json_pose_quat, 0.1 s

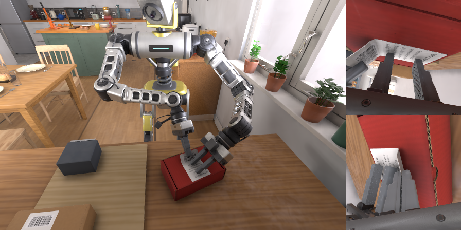R 510 129 96, 58 28 -76, -69 -33 -65, 0. L 563 157 83, 34 -70 -63, 90 44 1, 28. Base. Camera 910 79 564, -81 -2 -59, -3 100 1
{"right": {"position": [0.510, 0.129, 0.096], "rotation": [0.291, -0.796, 0.498, -0.183], "gripper": 0.000}, "left": {"position": [0.563, 0.157, 0.083], "rotation": [0.366, 0.480, 0.765, -0.226], "gripper": 0.028}, "base": [0.000, 0.000, 0.000]}

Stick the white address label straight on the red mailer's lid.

{"right": {"position": [0.508, 0.128, 0.101], "rotation": [0.292, -0.796, 0.498, -0.183], "gripper": 0.013}, "left": {"position": [0.562, 0.158, 0.078], "rotation": [0.359, 0.481, 0.767, -0.225]}}
